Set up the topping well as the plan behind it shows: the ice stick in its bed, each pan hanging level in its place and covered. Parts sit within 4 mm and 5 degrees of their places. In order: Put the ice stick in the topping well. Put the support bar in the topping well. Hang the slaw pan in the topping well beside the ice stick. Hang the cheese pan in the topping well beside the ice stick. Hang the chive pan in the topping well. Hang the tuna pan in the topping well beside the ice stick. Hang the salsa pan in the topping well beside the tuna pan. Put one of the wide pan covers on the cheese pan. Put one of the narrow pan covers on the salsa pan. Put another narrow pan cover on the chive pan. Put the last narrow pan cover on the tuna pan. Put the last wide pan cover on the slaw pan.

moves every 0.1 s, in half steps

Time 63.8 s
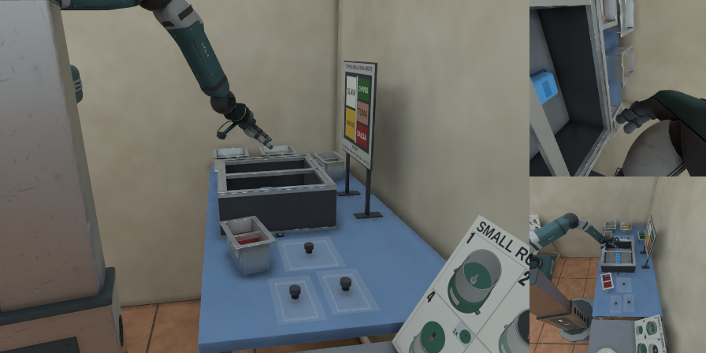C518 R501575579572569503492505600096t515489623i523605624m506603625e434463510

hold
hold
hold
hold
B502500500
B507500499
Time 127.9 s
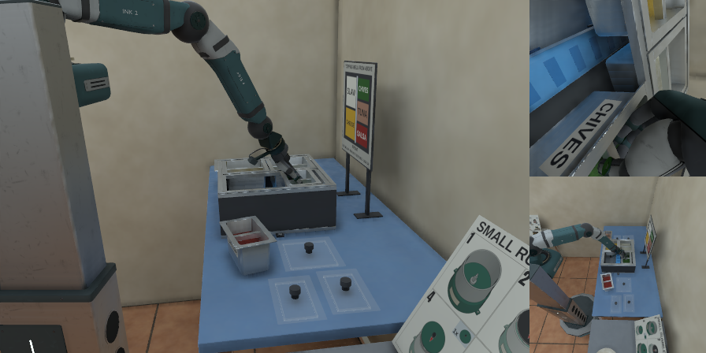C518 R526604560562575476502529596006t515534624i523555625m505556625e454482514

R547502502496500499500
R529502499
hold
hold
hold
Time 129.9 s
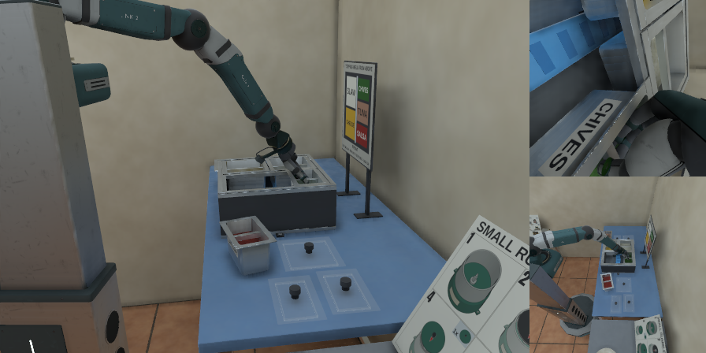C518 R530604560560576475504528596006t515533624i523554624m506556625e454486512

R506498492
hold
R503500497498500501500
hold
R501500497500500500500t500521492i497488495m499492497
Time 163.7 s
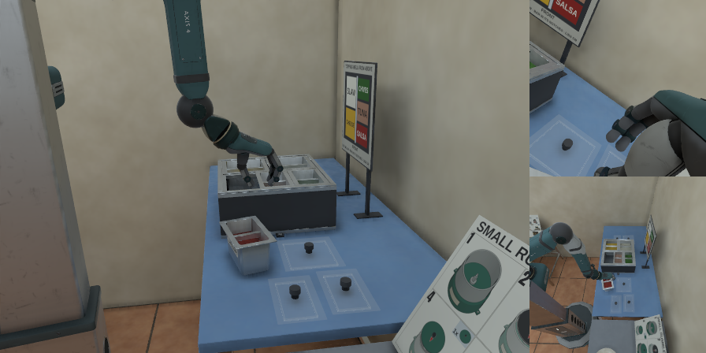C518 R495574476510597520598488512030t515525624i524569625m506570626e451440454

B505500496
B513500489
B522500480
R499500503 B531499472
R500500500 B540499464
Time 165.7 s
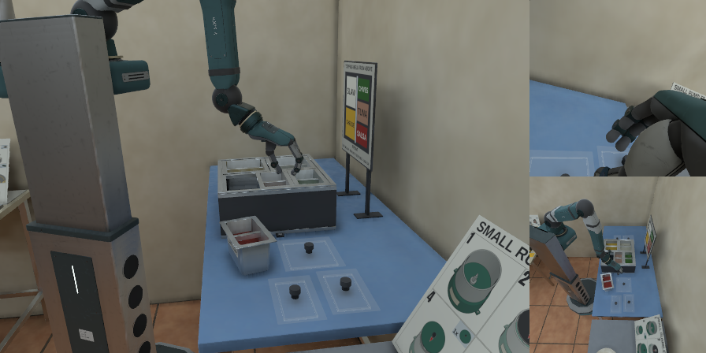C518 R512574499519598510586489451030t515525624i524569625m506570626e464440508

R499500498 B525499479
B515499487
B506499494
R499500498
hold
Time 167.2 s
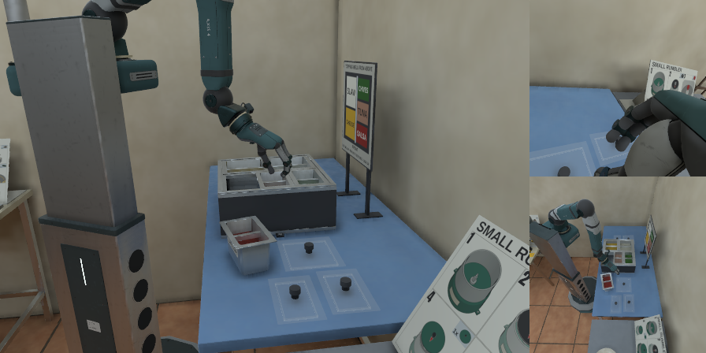C518 R504574497526595517572492431030t515525624i524569625m506570626e464440507

R445504480519532494500
R445504480518532492500
R444506482517530493500
R444512484517530493500
R447530486517530493500
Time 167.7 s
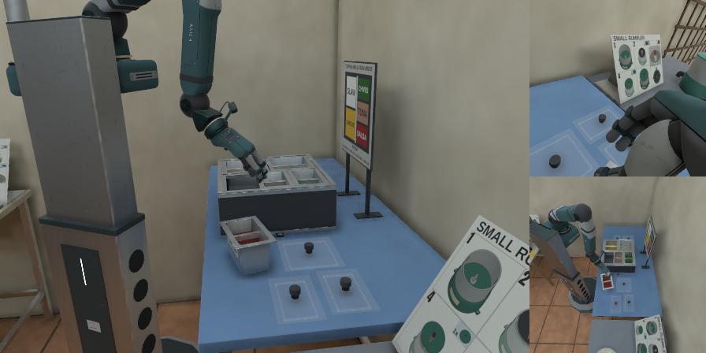C518 R490576492539589523549501413030t515525624i524569625m506570626e462442499

R450548487517528493500
R465574490511520494500
R484594495503510497500
R493598498
R497588499
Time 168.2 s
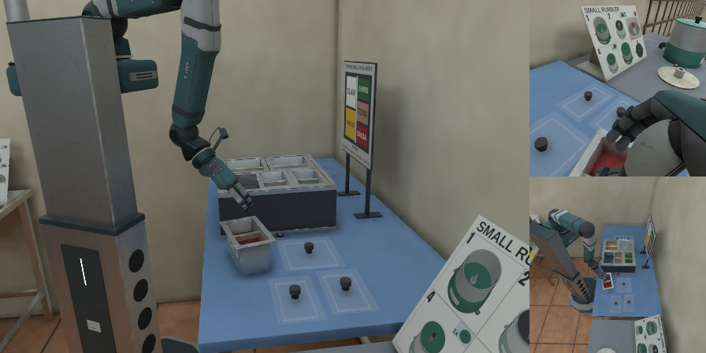C518 R483596491546586523536506407030t515525624i524569625m506570626e465465492

R497568499500500500500
R497550499
R497526499
hold
R499500498
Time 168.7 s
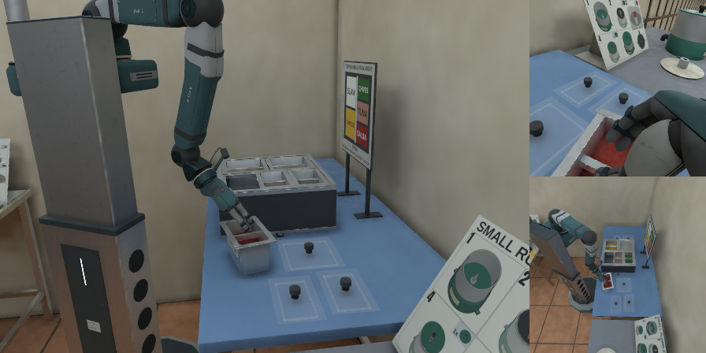C518 R483607491546586523536506407030t515525624i524569625m506570626e466477491

hold
R499502498
R500514500
R500528500
R500536500
R499536498
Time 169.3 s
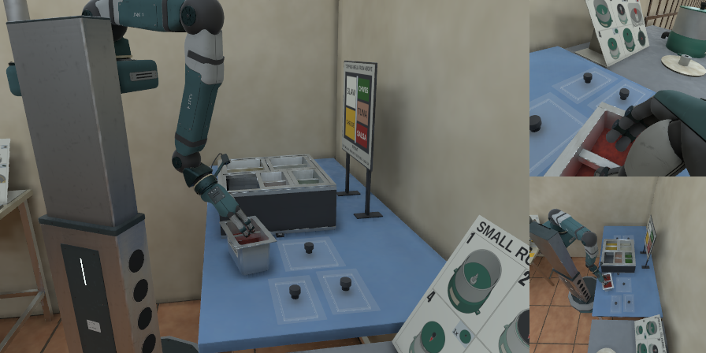C518 R483612491546586523536506407030t515525624i524569625m506570626e465482491

R499534498
R498530501
R498520501
hold
hold
Rt500505500i500495500m500495500
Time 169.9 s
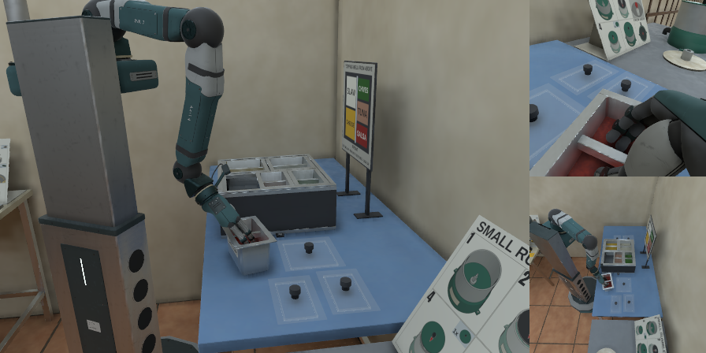C518 R483618490546586523536506407030t515525624i524569625m507569625e465488492

hold
Ri500495500m500495500
Rt500504500i500495500m500495500
Rt500504500i500495500m500495500
Ri500495500m500495500
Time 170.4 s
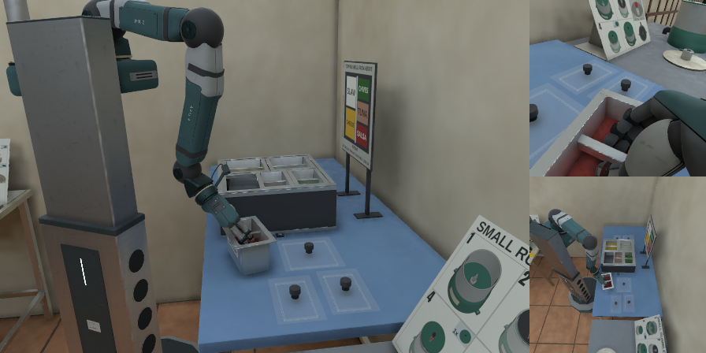C518 R483618490546586523536506407016t515531624i524562625m507562625e465488492

Rt500504500i500495500m500495500
Rt500504500i500495500m500495500
Rt500499500i500495500m500495500
Rt500501500i500499500m500499500
Rt501510497i499495498m499496498
Rt502521493i498491496m499493496
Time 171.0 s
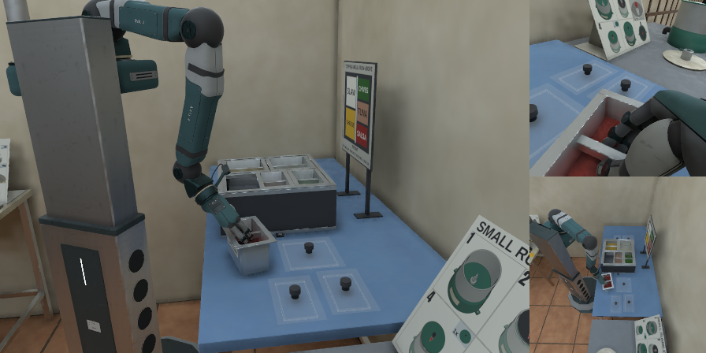C518 R483618490546586523536506407009t515533625i524557626m507556626e465488492

Rt503527489i497488495m499489494
Ri497488495
Ri497487495m499489495
hold
Rm499489494
R499496498
R499482498
R499464498500500500500
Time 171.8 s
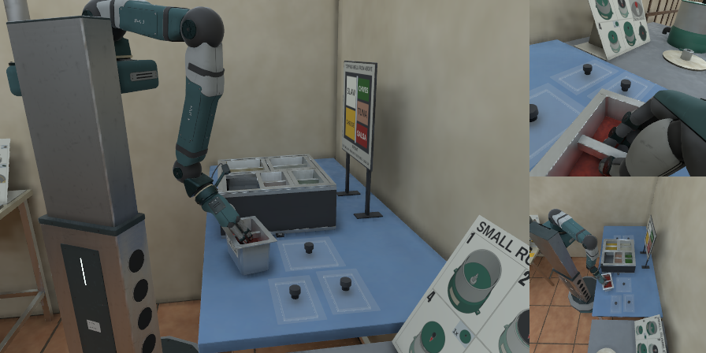C518 R483617490546586523536506407006t514536624i523557626m506556625e465487491

R500452500
R498444501
R500438500
R500430500
R500418500
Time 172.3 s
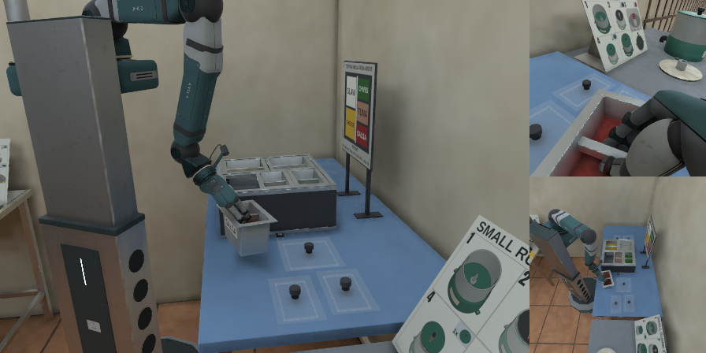C518 R483602490546586523536506407005t514536624i523557626m506556625e465472491

R501406502
R499400503
R494402502
R478416505500502500500
R463438508500504500500
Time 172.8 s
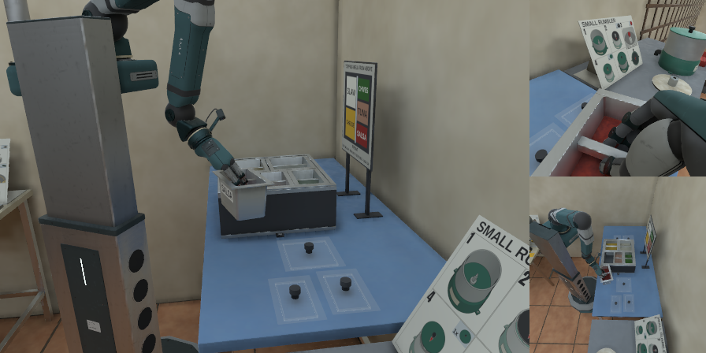C518 R481578490546586523535506406005t514536624i523557626m506556625e460448493

R457466510500506500500
R461488510
R477496507
R492498502500502500500
hold
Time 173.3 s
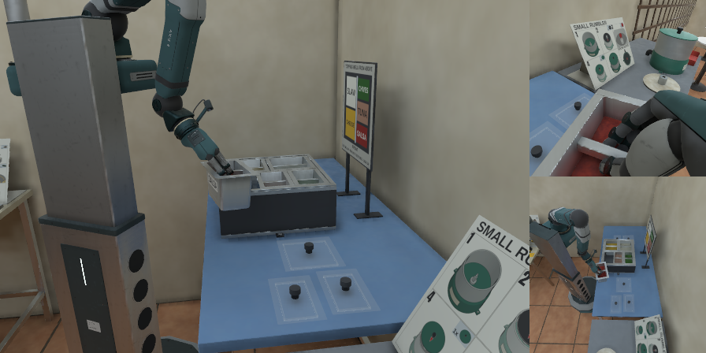C518 R473574492547586521532506405005t514536624i523557626m506556625e458445492

hold
R498496501500500500500
hold
R499498503
hold
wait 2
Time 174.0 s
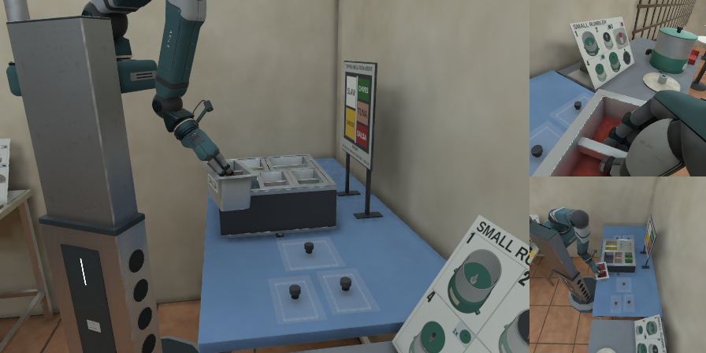C518 R473575492547586521532506405005t514536624i523557626m506556625e459446492

B500500503
B500500511
B500500524
R499496503 B500500537
B500500548
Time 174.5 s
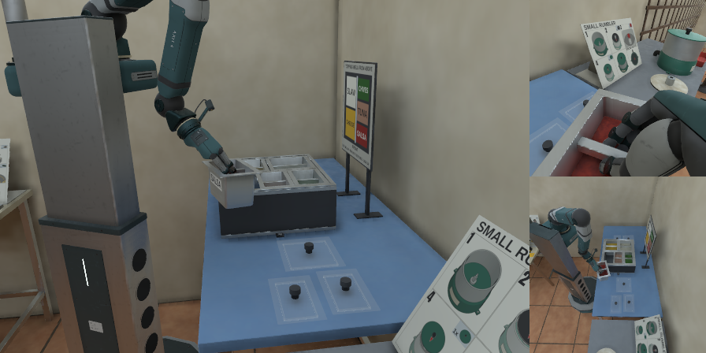C518 R475575498545586524538506408005t514536624i523557626m506556625e460446496

B500500558
B500500566
R501498502 B500500572
B500500576
R499496503500500500500 B500500579
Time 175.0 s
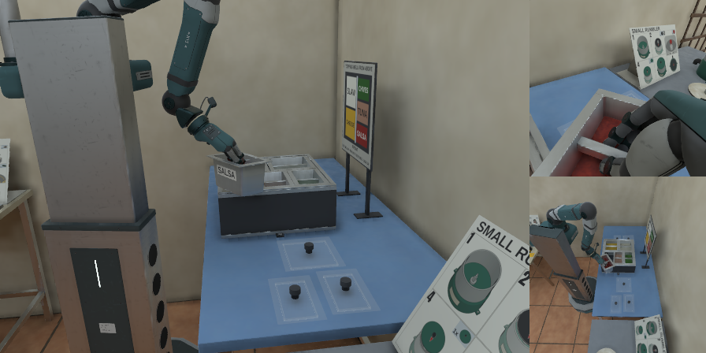C518 R479575520538586535559506420005t514536624i523557626m506556625e465446515

B500500578
B500500575
B500500571
B500500565
R499496498 B500500556
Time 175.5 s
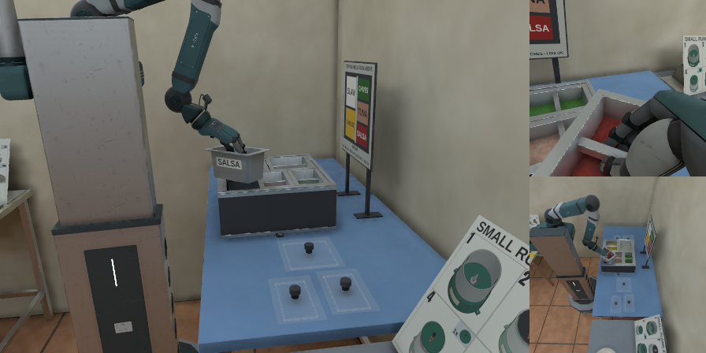C518 R476575545527586544579506439005t514536624i523557626m506556625e464446536

B500500546
B500500534
B500500522
B501500510
R499496498 B503500498
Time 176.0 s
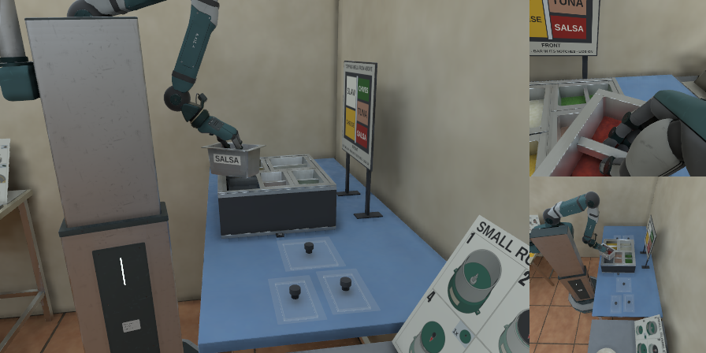C518 R473575554522586547585506448005t514536624i523557626m506556625e462446545

B509500486
B516499474
B522499464
R499496503 B528499456
Rt505524491i498486494m499488494 B534498447
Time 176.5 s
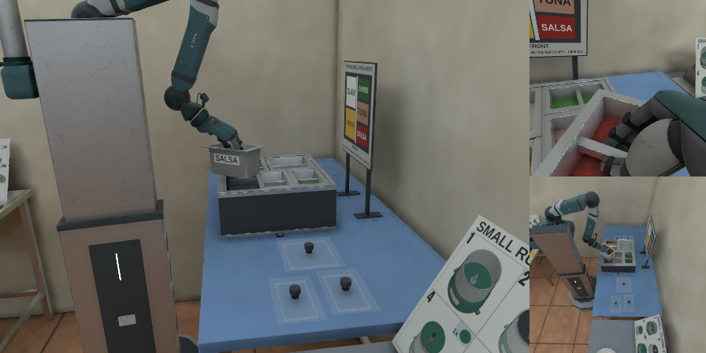C518 R473575554527586544579506440005t514536624i523557626m506556625e462446546

B539498438
B543497432
R500496500 B546497427
B549496424
R499498498 B550496422
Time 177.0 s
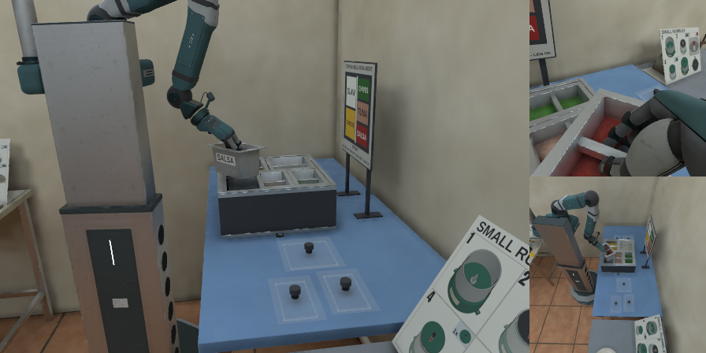C518 R474575554537586535561506421005t514535624i524556625m505556625e461446548

B551496420
B551496421
B549496423
B547496426
B544497431
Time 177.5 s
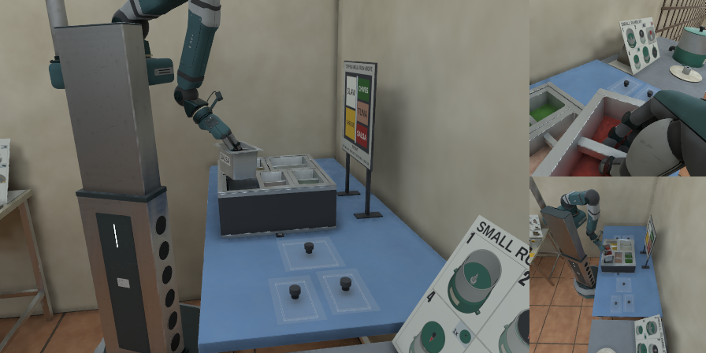C518 R475575553546586523535506407005t514535624i524556625m505556625e461446552

B540497439
B535498445
B530498453
B524499463
R498496501 B517499473
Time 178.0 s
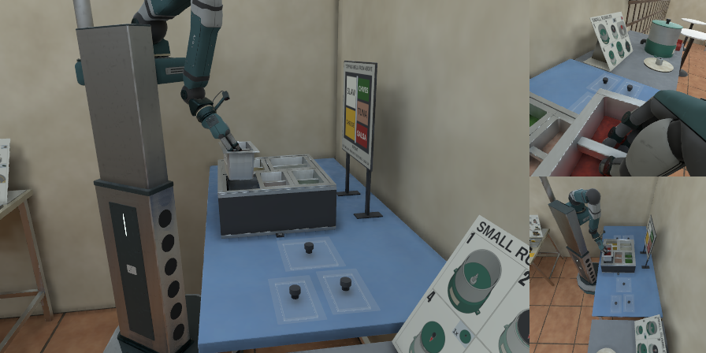C518 R476575554550586514517506402005t514535624i524556625m505556625e462446555

B510499483
R498496501
hold
hold
R500496500
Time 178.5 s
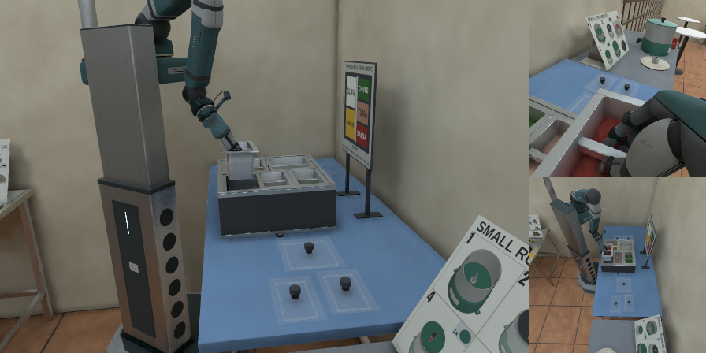C518 R476575554550586513514506401005t514535624i524556625m505556625e462446556

hold
hold
hold
hold
hold
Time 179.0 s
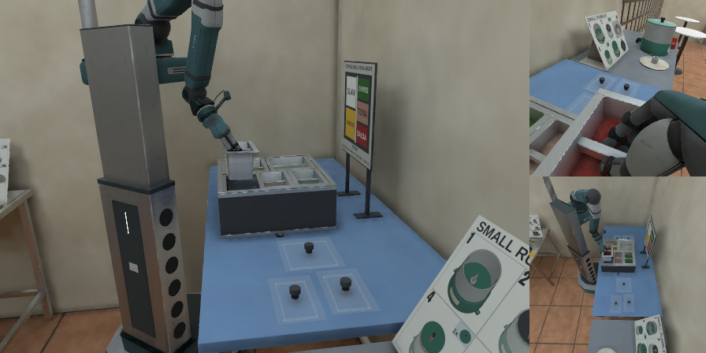C518 R476575554550586512514506401005t514535624i524556625m505556625e462446556

R498496501501502497500
R497496499503506497500
R499496498505506496500
R499500498503504497500
R498514501501502497500
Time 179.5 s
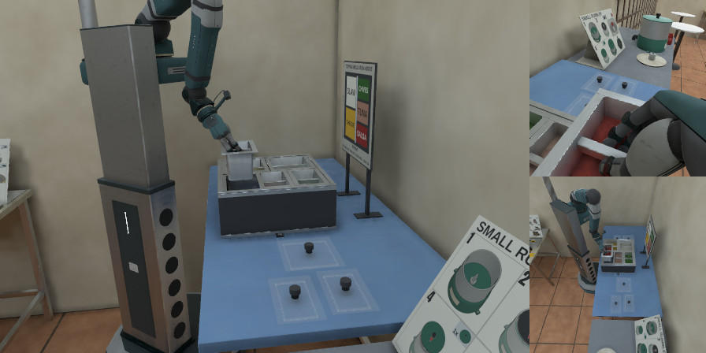C518 R476575553552584513510508401005t514535624i524556625m505556625e462446555

R498530501
R498544501
R500550500
R498550501
R498548501
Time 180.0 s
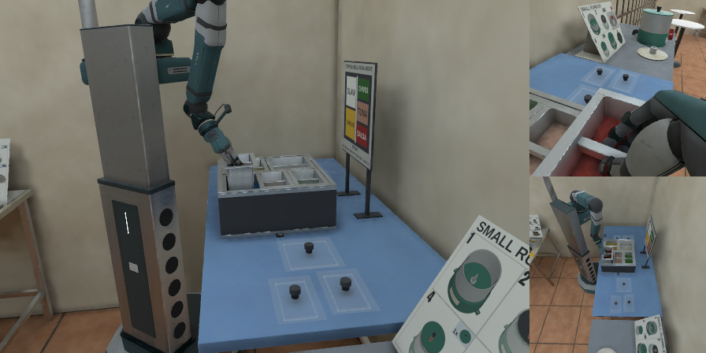C518 R476587553553584512510508401005t514535624i524556625m505556625e465460552

R497548499
R497544499
R498540501
R498532501
R497518499
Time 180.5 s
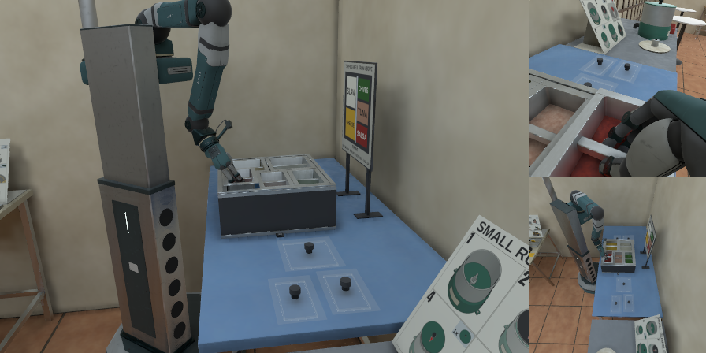C518 R476600553553584512510508401005t514535624i524556625m505555625e466473551

hold
R498496501
hold
hold
R498496501
R498500501t505525490i497485494
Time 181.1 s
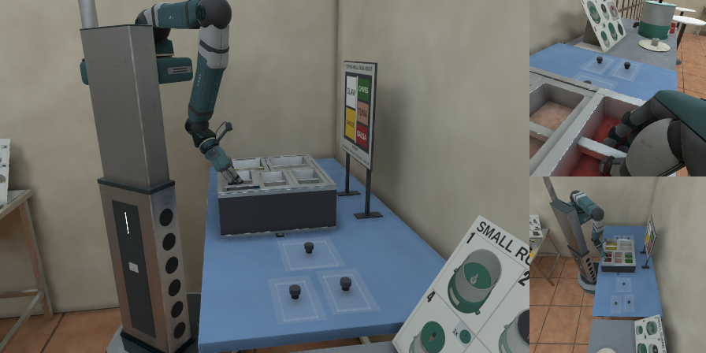C518 R476601553553584512510508401005t514535624i524556625m505555625e466474551

R498506501
R498508501
R500510500
R500506500
hold
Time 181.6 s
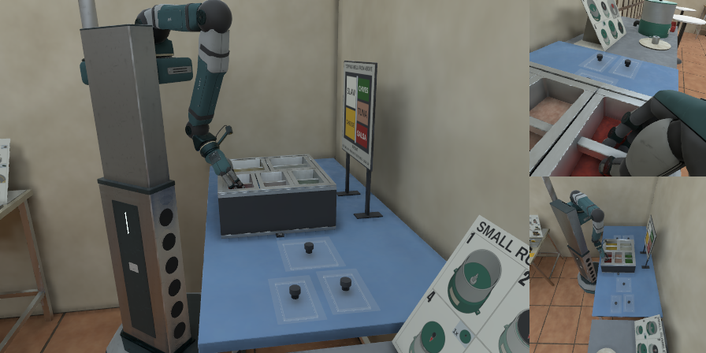C518 R476603553553584512510508401005t514535624i524556625m505555625e466477551

hold
R498500501500500500500t504519493i498489495m501491496
Rt501507498i499496499m501497499
Rt500499500i500501500m500501500
Rt500497500i500503500m499503500
Rt500495500i500505500m499505500
Rt500491500i500511500m500512500
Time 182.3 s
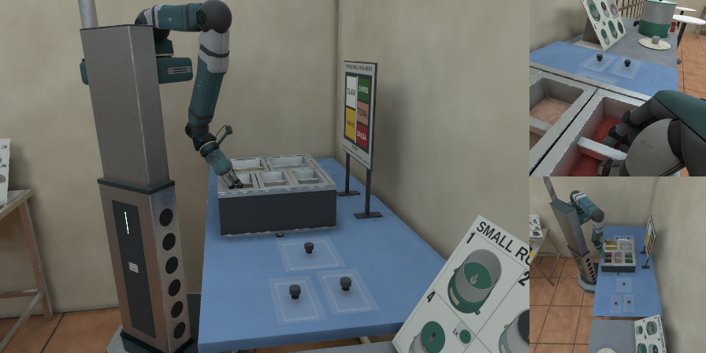C518 R476603553553584512510508401011t514532625i524559626m505558625e466477551

Rt501493500i500509500m501513500
Rt501496500m501512500
Rt501500500i500501500m502508500
hold
R500498500m501503501
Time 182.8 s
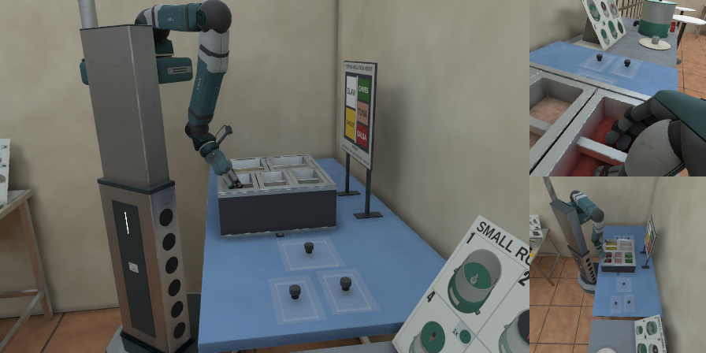C518 R476603553553584512510508401029t515526625i524567626m507572624e466477551

R500480500m501500501
R500456500t500493500i500507500m500503501
R502438499t500491500i500509500m499504500
R502428499
R502416499m499502500
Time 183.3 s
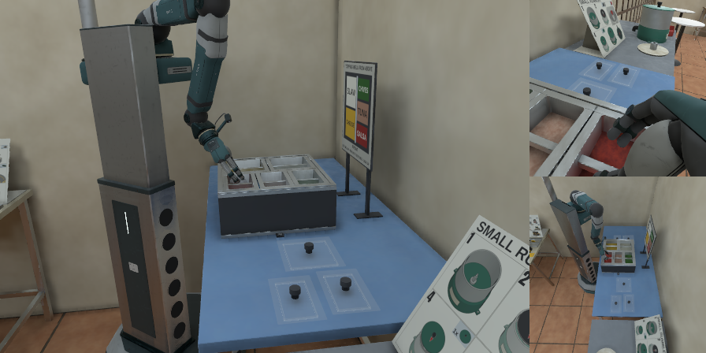C518 R476591553553584512510508401042t515519625i524575626m506576625e465465552

R500414500
R501426502
R501446502
R501472502
hold
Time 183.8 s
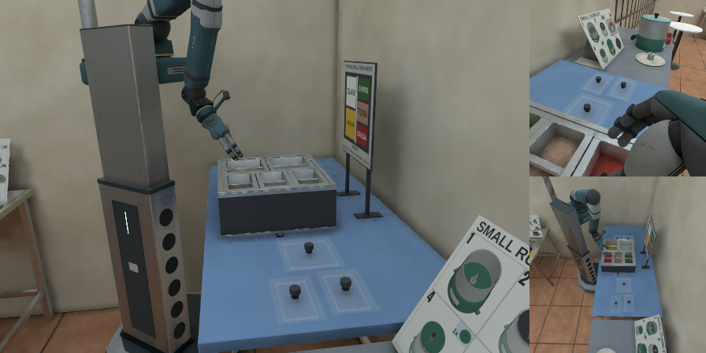C518 R476575553553584512510508401044t515517625i524576626m506577625e461446555

R502500499
hold
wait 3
R502500499
hold
hold
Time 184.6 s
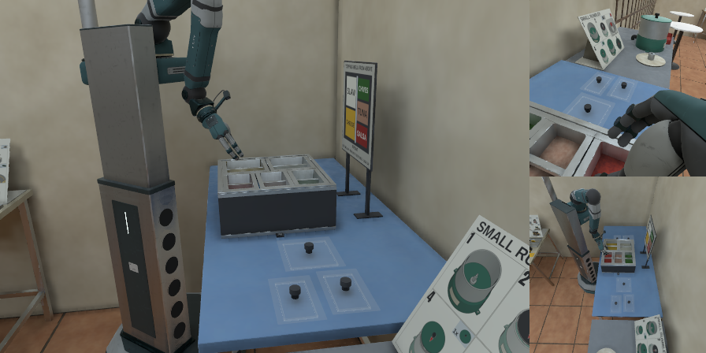C518 R476575553553584512510508401044t515517625i524576626m506577625e462446555

hold
R513498506501494502500
R528498514500486506500
R544500526499476509500
R555500533497470511500
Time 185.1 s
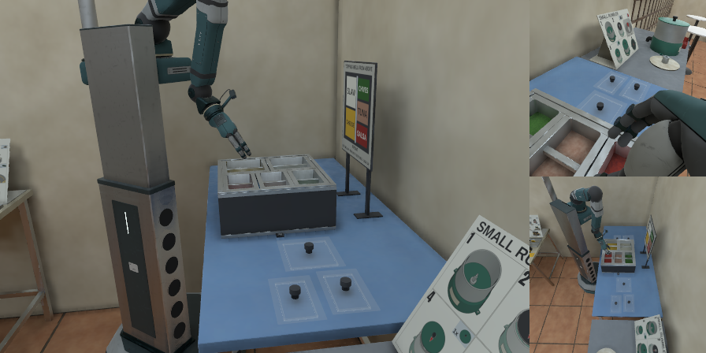C518 R483575557547587518522508403044t515517625i524576626m506577625e464444560

R561498539495468512500
R563496547495466512500
R565498552495464512500
R562498556495464512500
R561498558495464512500
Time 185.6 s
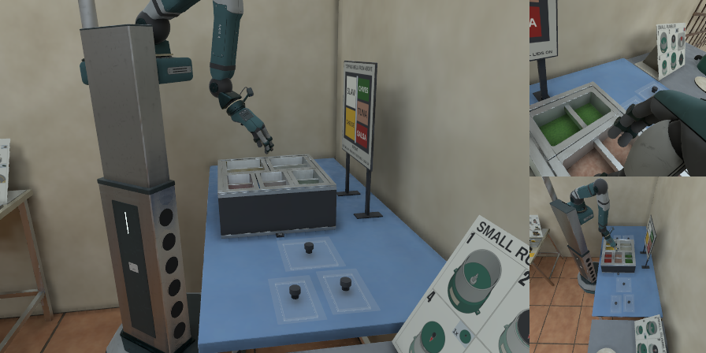C518 R498575570529592526551508414044t515517625i524576626m506577625e471438574

R558498563495464512500
R557498566495464510500
R552498569495464510500
R549498573495464510500
R549498574494464508500
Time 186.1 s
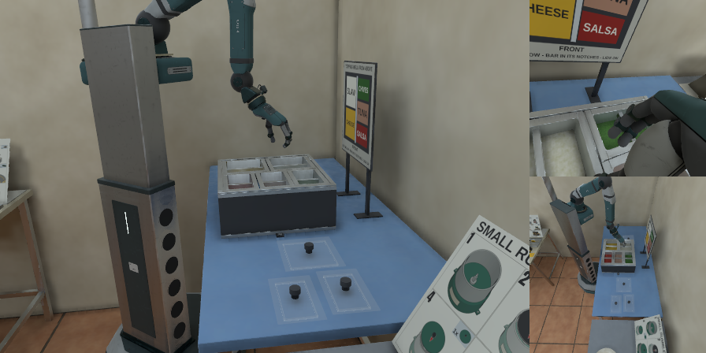C518 R512575587510596528575511435044t515517625i524576626m506577625e476435589

R546498578494464508500
R541498581492464509500
R538500584492464509500
R534500586494464508500
R531500589494464508500
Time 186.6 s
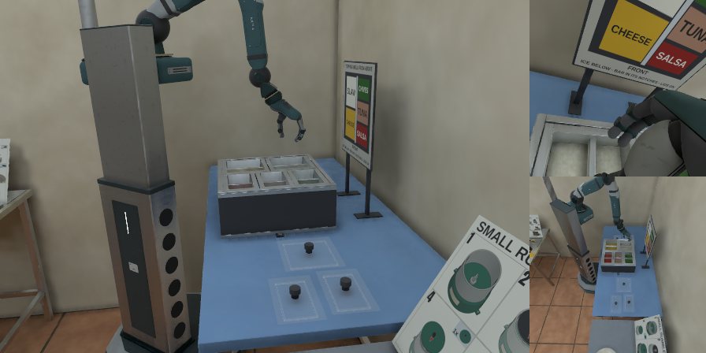C518 R521575607494597522592514462044t515517625i524576626m506577625e479434604

R529498589492464509500
R524498593492464507500
R520498594494464506500
R516500596494464506500
R512500597492464507500
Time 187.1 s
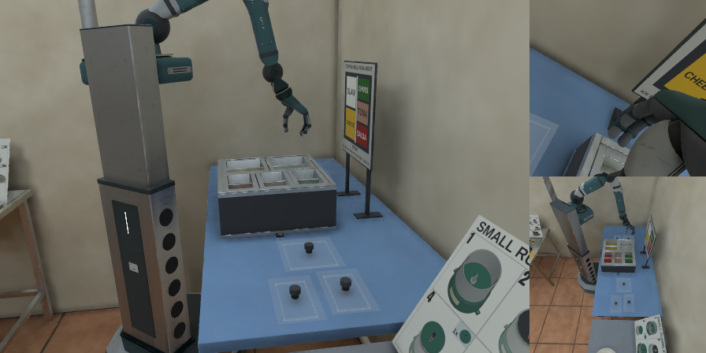C518 R527575631481598511598519494044t515517625i524576626m506577625e480434619

R509500598493464504500
R505498599493464504500
R499500601492464507500
R495506602492464507500
R492524599493464504500
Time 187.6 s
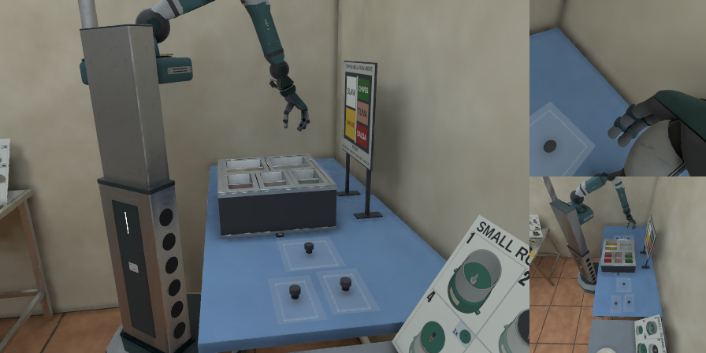C518 R527576656475597496593525525044t515517625i524576626m506577625e479437634

R490544592494468502500
R491572564496478501500
R495596535498488501500
R496606514
R497606505
